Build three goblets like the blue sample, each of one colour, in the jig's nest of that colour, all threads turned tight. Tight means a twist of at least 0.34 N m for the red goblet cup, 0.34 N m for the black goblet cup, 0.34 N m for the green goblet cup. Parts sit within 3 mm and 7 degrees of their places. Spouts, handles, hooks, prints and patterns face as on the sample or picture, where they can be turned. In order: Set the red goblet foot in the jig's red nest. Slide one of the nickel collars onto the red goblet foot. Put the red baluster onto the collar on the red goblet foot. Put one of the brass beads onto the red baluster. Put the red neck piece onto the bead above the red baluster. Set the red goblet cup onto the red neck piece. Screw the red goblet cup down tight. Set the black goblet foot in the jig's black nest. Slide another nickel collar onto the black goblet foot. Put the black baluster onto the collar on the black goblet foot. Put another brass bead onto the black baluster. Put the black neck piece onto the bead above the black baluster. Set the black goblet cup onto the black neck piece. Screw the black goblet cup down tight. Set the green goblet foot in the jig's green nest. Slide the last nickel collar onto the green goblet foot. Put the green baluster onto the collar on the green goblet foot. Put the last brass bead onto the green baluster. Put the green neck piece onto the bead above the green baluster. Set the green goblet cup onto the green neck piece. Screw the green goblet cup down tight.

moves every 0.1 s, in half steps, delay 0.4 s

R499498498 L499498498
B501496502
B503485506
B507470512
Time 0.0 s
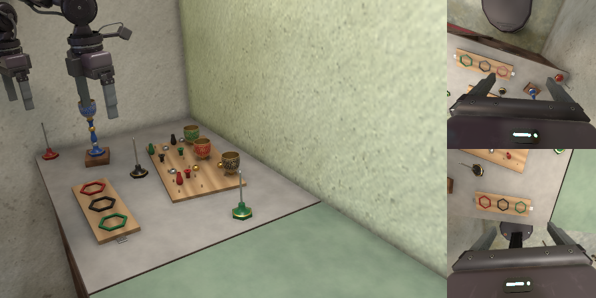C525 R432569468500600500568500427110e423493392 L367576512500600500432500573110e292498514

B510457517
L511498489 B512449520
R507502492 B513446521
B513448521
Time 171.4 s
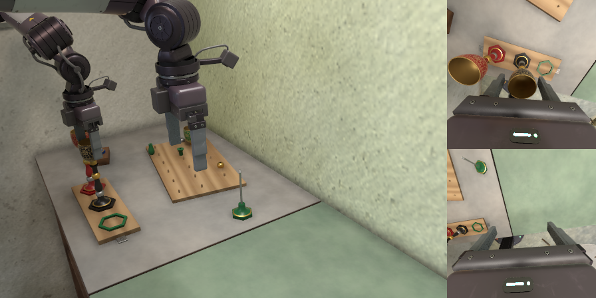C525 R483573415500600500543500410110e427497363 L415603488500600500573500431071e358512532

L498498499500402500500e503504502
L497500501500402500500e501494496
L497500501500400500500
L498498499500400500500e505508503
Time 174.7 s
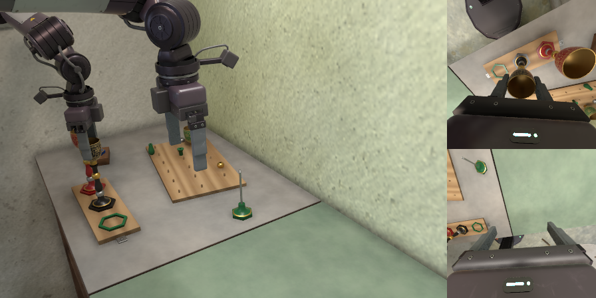C525 R483573415500600500543500410110e427497363 L415603488500600500500500600052e359513532

L498498499500608500500
L497498501500606500500e499484487
L497498501500606500500
L497498501500608500500e500482486
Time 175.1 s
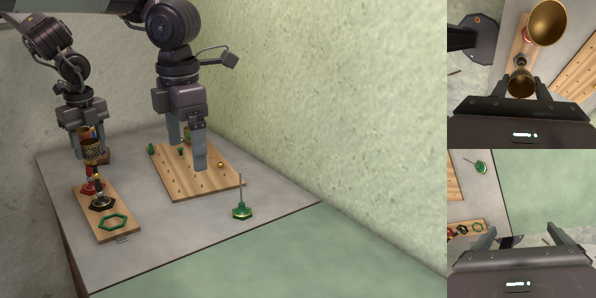C525 R483573415500600500543500410110e427497363 L415603488500600500579500561052e358509530

L497498498500608500500
L497498498500608500500
L498498499500608500500
L497498501500608500500e502498497
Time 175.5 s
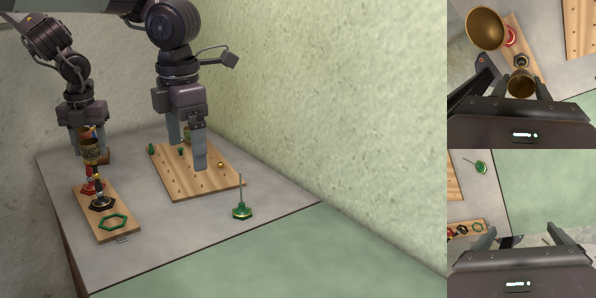C525 R483573415500600500543500410110e427497363 L415603488500600500599500484052e357505528

L497498501500608500500
L497498501500606500500e503504502
L498498499501606498500
L498498499498608499500e502502501
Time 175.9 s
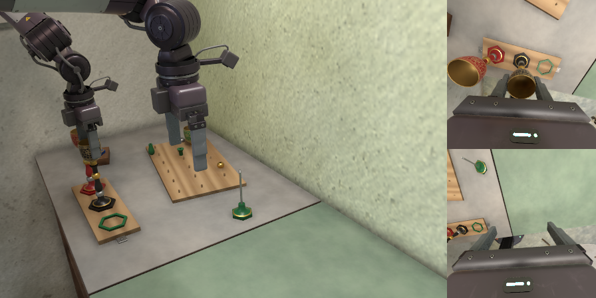C525 R483573415500600500543500410110e427497363 L415603488500600500555500416052e356502525

L498498499500608500500e503504502
L498498499500608500500
L498498499500608500500e503502502
L497498501500606500500
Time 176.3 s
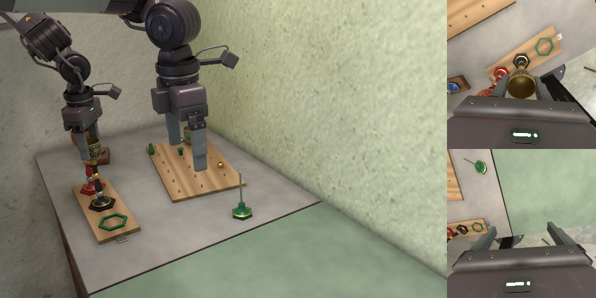C525 R483573415500600500543500410110e427497363 L415603488500600500476500403052e356502525

L497498501498608499500
L498498499500608500500e503504502
L497498498500608500500
L498498499500604500500
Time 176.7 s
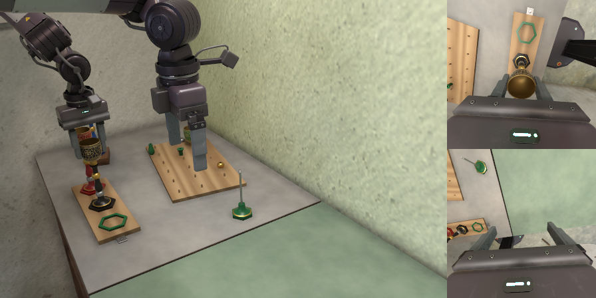C525 R483573415500600500543500410110e427497363 L415603488500600500418500443052e356502525

L497498501500590500500
L498498499500568500500
L498498499500538500500
hold
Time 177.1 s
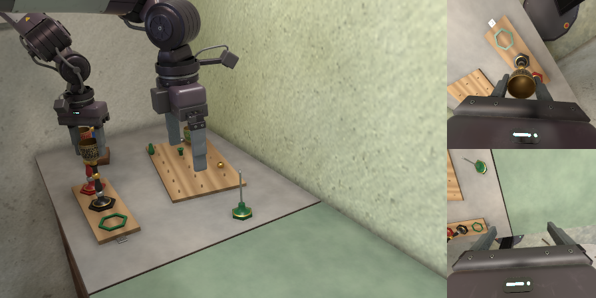C525 R483573415500600500543500410110e427497363 L415603488500600500405500532052e356502525

hold
L497498501501500498510
hold
hold
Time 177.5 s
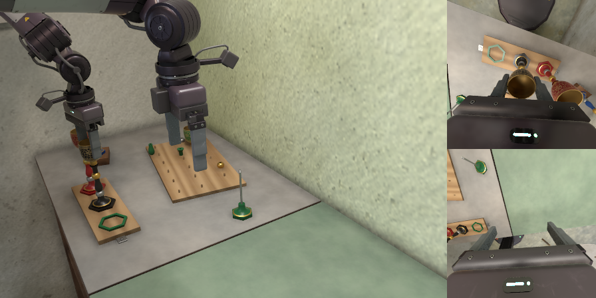C525 R483573415500600500543500410110e427497363 L415603488499600500433500575052e356500523

L498498499
hold
hold
L497500501500494500500
